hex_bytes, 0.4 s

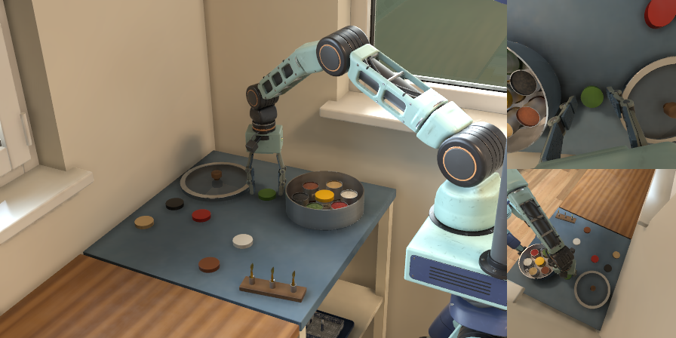R -8 957 1679, 0 100 0, -99 0 17, 68. Base. Camera 990, -2 47 88, 100 5 0

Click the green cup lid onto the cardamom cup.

7FE80086D800800800827800800800
